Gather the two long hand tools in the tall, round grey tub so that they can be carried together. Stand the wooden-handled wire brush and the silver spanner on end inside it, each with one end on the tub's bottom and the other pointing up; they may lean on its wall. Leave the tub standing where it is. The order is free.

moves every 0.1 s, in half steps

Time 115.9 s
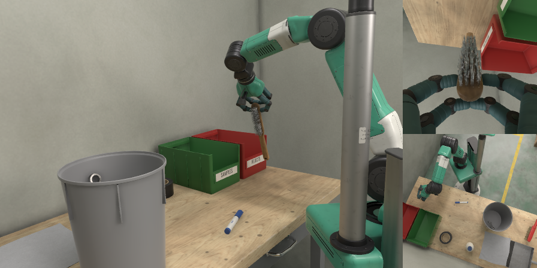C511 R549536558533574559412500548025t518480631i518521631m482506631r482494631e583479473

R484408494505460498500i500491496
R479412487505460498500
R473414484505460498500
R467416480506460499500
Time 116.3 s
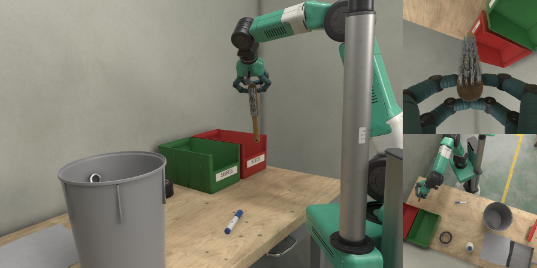C511 R545521556518572567403501526025t518480631i518521631m482506631r482494631e591475465

R461418476506460499500
R456422474506462499500
R451430469504462500500
R452438471504466500500
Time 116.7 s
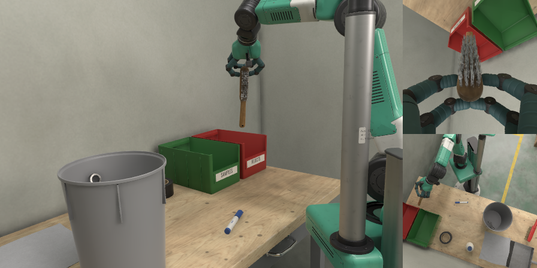C511 R534504551497569572400500496025t518480631i518521631m482506631r482494631e595474460

R459450472505470502500
R469466479504478500500
R481482487503488501500
hold
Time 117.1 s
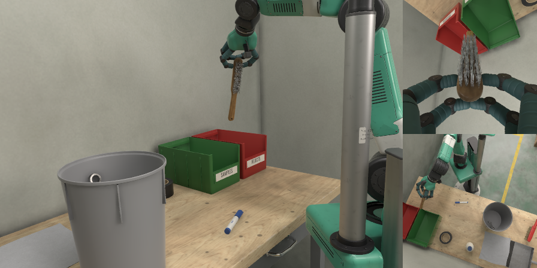C511 R528497547488567573401500483025t518480631i518521631m482506631r482494631e596473458

hold
hold
hold
hold
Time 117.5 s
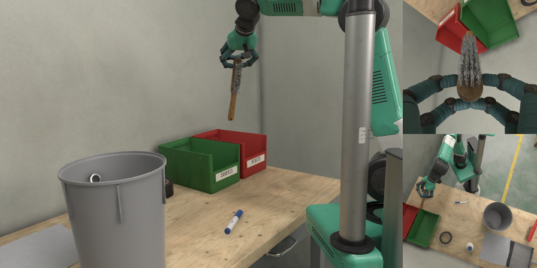C511 R528498547488567573401500483025t518480631i518521631m482506631r482494631e596473458

R484486489502490499500
R467472475503478501500
R448458462505468502500
R439454453505464502500
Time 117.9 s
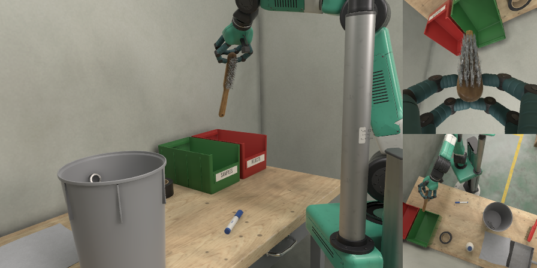C511 R521492542476565572405500468025t518480631i518521631m482506631r482494631e597473457

R433456447505460502500
R431460443506458504500
R431466439506458504500
R432470436506458504500
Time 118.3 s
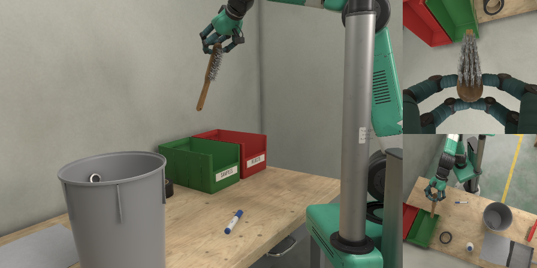C511 R507484530456562565418500443025t518480631i518521631m482506631r482494631e596473456

R431474434504458505500
R431478432504458505500
R433482429504458505500
R434486426504458505500
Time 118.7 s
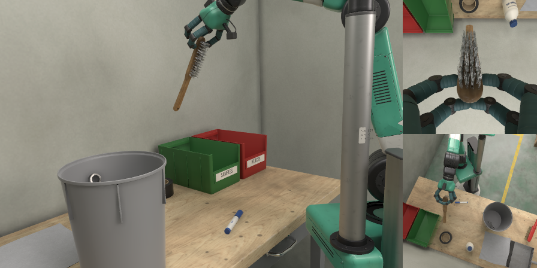C511 R494480518439559553434501425025t518480631i518521631m482506631r482494631e595473455

R436490425502458504500
R440492424502458504500
R441494421502458504500
R443496420502458504500
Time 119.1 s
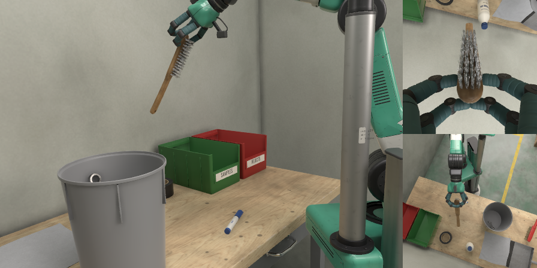C511 R480479500424557532461501408025t518480631i518521631m482506631r482494631e593474455

R444498418500458504500
R447500416500458504500
R451502415499458503500
R453504414499458503500
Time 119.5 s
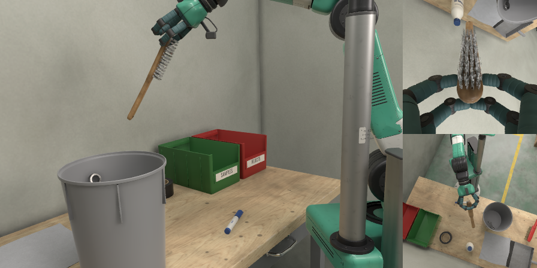C511 R470479485418555513485500401025t518480631i518521631m482506631r482494631e588475455

R453506414499456503500
R457508412501456502500
R460508410501458502500
R461508408500458500500
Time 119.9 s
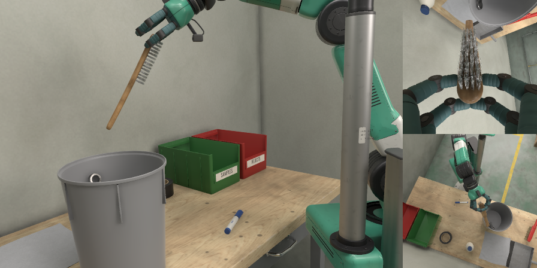C511 R461480464417554486517501401025t518480631i518521631m482506631r482494631e580477456

R464510409498458501500
R466512408498458501500
R470512413498460501500
R474510417500462500500
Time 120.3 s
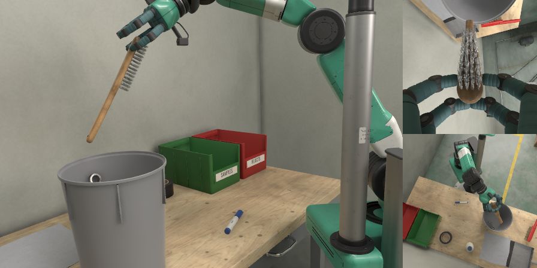C511 R454482446424554463544500410025t518480631i518521631m482506631r482494631e570481456

R479510433500468500500
R485508447500476500500
R495502469500486500500
hold
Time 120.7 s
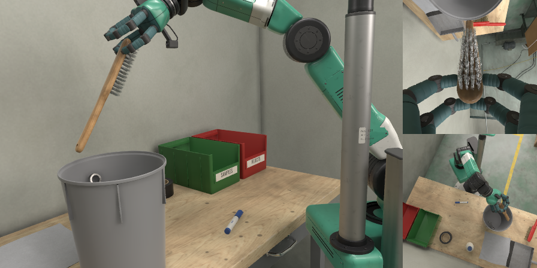C511 R452484436431555453556501417025t518480631i518521631m482506631r482494631e561486455

R500500500
R501500502498500501500
hold
hold
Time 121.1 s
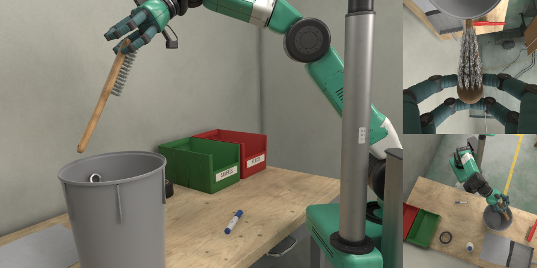C511 R452484436430554453556500417025t518480631i518521631m482506631r482494631e561486456

R500500500
R497510497
R490530491501500497500
R482554484506500493500t500505497i500492496
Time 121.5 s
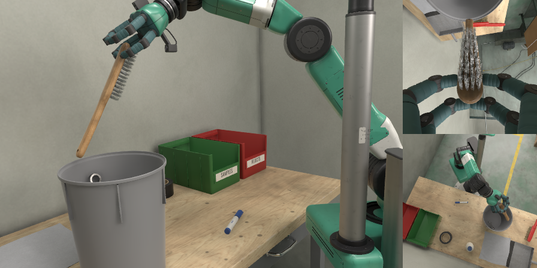C511 R451487435431555453556500417025t518480631i518521631m482506631r482494631e561486455

R476578480510500487500m500494496
R473594479512500482500r500506497
R475600478514500478500t500505498i500492497
R478604481517500475500
